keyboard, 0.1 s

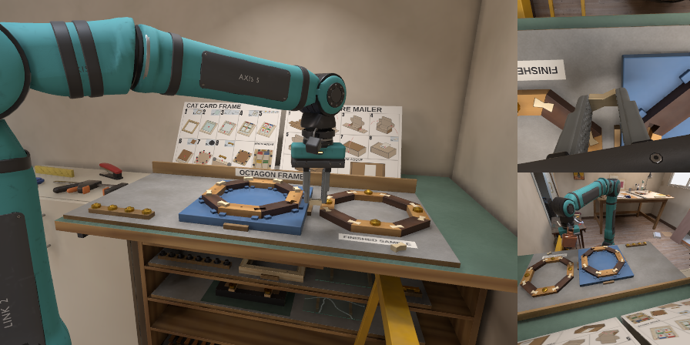R 128 243 683, 1 100 0, -100 1 5, 27. Base. Camera 338, 0 26 96, 100 -1 0

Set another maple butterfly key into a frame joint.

> a23 f2 w7 q2 x27
